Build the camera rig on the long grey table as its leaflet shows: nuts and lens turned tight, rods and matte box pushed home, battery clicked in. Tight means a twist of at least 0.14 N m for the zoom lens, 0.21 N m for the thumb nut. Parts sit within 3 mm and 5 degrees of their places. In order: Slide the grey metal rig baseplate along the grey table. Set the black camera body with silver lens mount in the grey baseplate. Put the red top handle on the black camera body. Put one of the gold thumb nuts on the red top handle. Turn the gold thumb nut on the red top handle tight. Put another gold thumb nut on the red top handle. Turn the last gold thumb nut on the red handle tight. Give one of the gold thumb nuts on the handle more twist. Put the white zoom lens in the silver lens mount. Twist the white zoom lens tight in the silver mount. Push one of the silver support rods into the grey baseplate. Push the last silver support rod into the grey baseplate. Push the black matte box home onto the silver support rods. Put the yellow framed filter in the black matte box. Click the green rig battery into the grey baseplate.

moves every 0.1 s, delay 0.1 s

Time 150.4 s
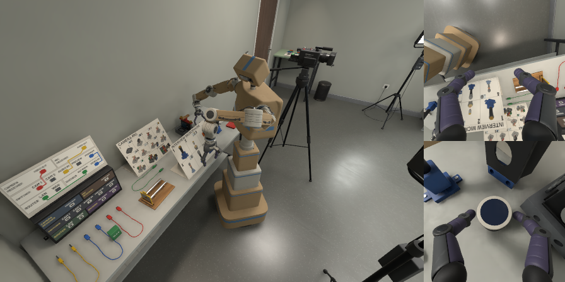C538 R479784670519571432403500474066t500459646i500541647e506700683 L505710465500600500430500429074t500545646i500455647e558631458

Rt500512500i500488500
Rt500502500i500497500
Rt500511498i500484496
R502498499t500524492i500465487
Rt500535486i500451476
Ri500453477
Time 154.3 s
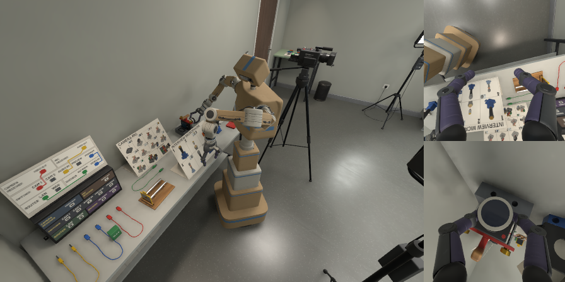C538 R456775674433562460571541443046t500469645i500532646e539689715 L504709465500600500430500429074t500545646i500455647e558631459

R499497496
hold
hold
R500498498497500497500
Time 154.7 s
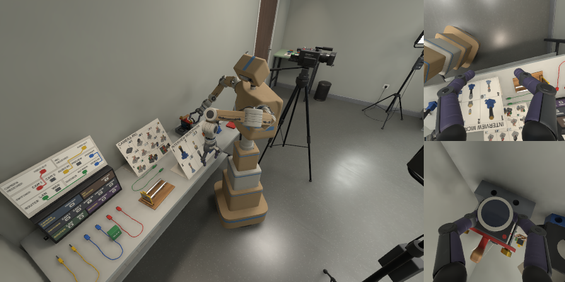C538 R456775674433563461571541443046t500469645i500532646e539689715 L504709465500600500430500429074t500545646i500455647e558631459

R500498499494500493500
R500497499490499488500
R499497499487499484500
R499498499486500482500
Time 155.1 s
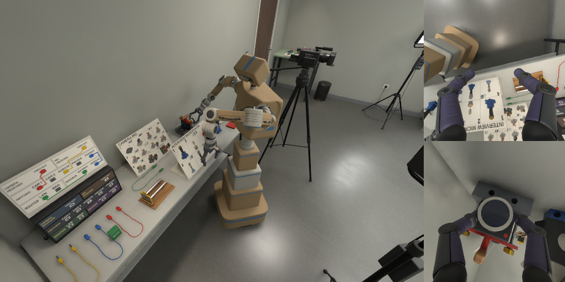C538 R456775673441566454576526440046t500469645i500532646e537689714 L504709465500600500430500429074t500545646i500455647e557631459

R499498499486500482500
R500498499486500482500
R500499499486500482500
R500499499485500482500
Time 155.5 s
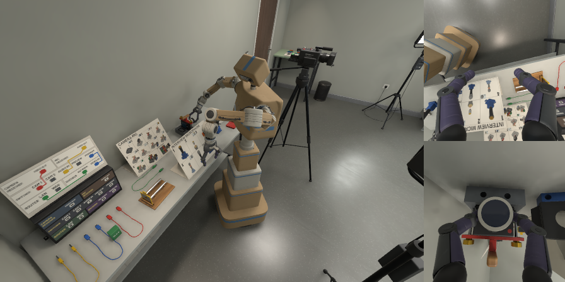C538 R455775673458568440578494438046t500469645i500532646e531692710 L504709465500600500430500429074t500545646i500455647e557631459

R500499499486500482500
R500499499488500485500
R500499498492500490500t500527491i500460484
R501498498496500495500t500509498i500485497
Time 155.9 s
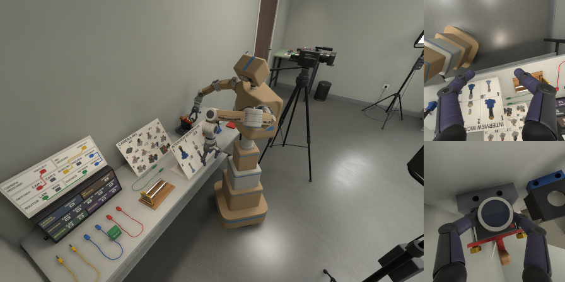C538 R455775673472564428573466441046t500470645i500532646e518696700 L504709465500600500430500429074t500545646i500455647e558631459

R501498498t500499500i500501500
Rt500497500i500503500
Rt500495500i500504500
Rt500493500i500505500
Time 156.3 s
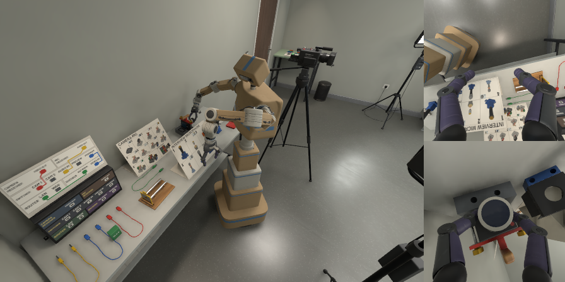C538 R455775673474563427572462442052t500467645i500535646e517696699 L504709465500600500430500429074t500545646i500455647e558631459

hold
Rt500497501
hold
R503499499504500504500
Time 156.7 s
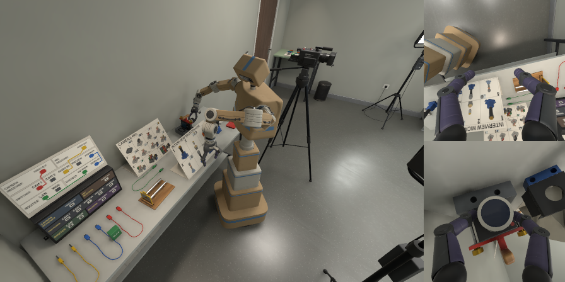C538 R455775673474563427572462442062t500460646i500539646e517696699 L504709465500600500430500429074t500545646i500455647e558631458

R503499499508500509500
R503498500512500515500
R503497499515500520500
R503496499517500523500
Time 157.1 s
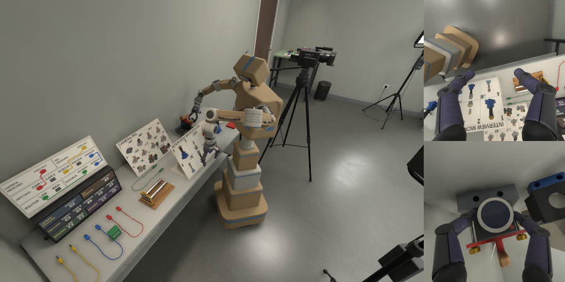C538 R455776673465567435577481439062t500461646i500539646e529694709 L504709465500600500430500429074t500545646i500455647e558631458

R502496498518500523500e525487517
R502497498517501523500
R503498497516501522500
R504499498514501518500
